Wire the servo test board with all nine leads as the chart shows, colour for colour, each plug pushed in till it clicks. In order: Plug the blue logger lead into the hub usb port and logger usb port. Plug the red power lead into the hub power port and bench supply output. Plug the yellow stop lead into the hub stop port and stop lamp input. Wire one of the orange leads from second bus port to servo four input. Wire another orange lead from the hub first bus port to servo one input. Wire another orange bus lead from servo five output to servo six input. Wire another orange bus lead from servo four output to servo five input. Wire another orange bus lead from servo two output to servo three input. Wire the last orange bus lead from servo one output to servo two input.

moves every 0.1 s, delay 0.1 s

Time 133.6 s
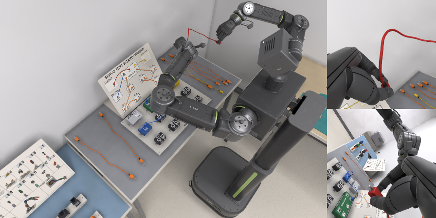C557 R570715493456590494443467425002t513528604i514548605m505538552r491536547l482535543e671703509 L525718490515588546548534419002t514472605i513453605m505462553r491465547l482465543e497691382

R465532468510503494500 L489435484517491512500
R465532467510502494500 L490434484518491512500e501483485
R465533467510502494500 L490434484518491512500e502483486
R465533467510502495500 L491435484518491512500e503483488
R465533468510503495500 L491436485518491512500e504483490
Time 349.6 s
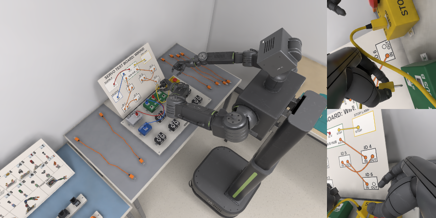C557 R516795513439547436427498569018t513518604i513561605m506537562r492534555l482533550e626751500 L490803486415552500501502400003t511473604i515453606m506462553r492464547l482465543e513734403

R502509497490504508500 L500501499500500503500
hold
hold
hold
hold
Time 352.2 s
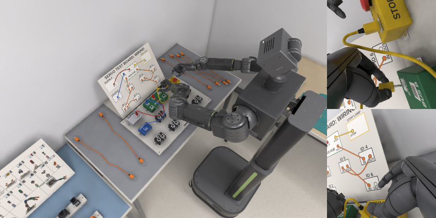C557 R516797512433535435430500572018t513518604i513561605m506537562r492534555l482533550e625759493 L490805488413550500501501400003t511473604i515453606m506462553r492464547l482465543e516739404

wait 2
L500500498
hold
L500501498
L500502499
L500502499
hold
L501501499
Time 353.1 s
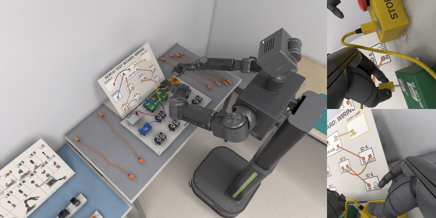C557 R516797512433535435430500572018t513518604i513561605m506537562r492534555l482533550e625759493 L490806488413549500501501400003t510473604i515453606m506462553r492464547l482465543e516739404

hold
hold
L500500498
hold
hold
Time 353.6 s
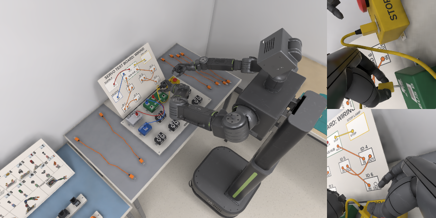C557 R516797512433535435430500572018t513518604i513561605m506537562r492534555l482533550e625759493 L491806488413549500501501400002t510472604i515453606m506462553r492464547l482465543e517739405

hold
hold
L499501497
hold
L499502496
L499502496
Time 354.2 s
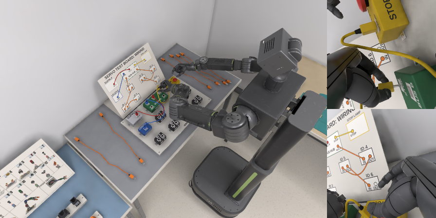C557 R516797512433535435430500572018t513518604i513561605m506537562r492534555l482533550e625759493 L490806488413549500501502400002t510472604i515453606m506462553r492464547l482465543e516739404

L499503496
L498503496
L498503496
L498503496
hold
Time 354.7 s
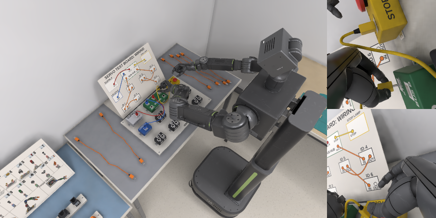C557 R516797512433535435430500572018t513518604i513561605m506537562r492534555l482533550e625759493 L490807487413549500501502400002t509472603i514453606m506462553r492464547l482465543e516740404

hold
L498502497501499498500
L498502497502499495500
L498501496505499491500
L498500496508499488500
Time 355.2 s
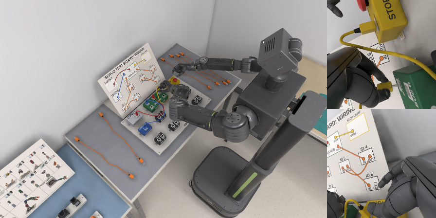C557 R516797512433535435430500572018t513518604i513561605m506537562r492534555l482533550e625759493 L490807487414552500502503400002t509472603i514453606m506462553r492464547l482465543e516740404

L498499496510498485500
L498499496511498484500
L498499496511498483500e490498487
L498499496511498484500
L498500497509498487500
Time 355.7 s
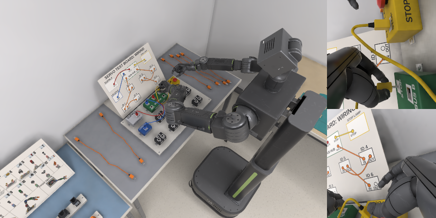C557 R516797512433535435430500572018t513518604i513561605m506537562r492534555l482533550e625759493 L490807486427568506506516401002t508472603i514453606m506462553r492464547l482465543e512739398

L499501498507499490500
L500503498
L500504498
hold
L500504498
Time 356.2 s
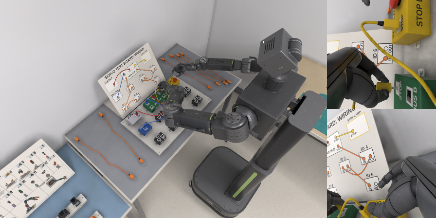C557 R516797512433535435430500572018t513518604i513561605m506537562r492534555l482533550e625759493 L490807486434574511509522403001t507471603i515453606m506462553r492464547l482465543e510739395

L500504498
hold
hold
hold
Lt510483495
L500503497
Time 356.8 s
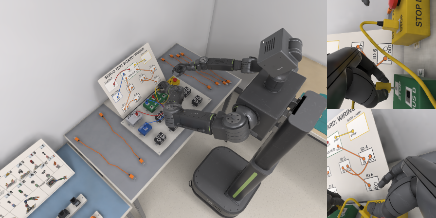C557 R516797512433535435430500572018t513518604i513561605m506537562r492534555l482533550e625759493 L490807486434574511509522403001t506471603i515453606m506462553r492464547l482465543e510739395

L500503496
hold
L500504496
hold
L501504496
